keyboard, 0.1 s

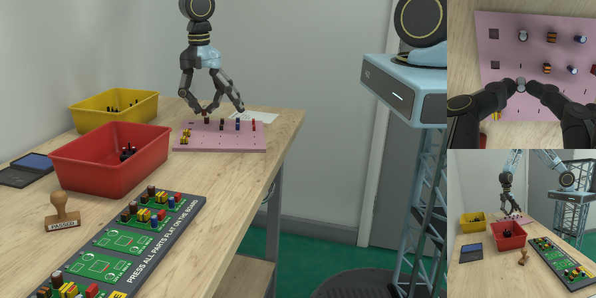R -57 344 1139, 5 100 0, 100 -5 -4, 11, tips 0 -19 176, 30 104 172, 0 16 178, -30 106 171. Camera 431, 0 39 92, 100 0 0

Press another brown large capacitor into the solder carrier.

> a4 r9 s14 x11 index 0 -2 0
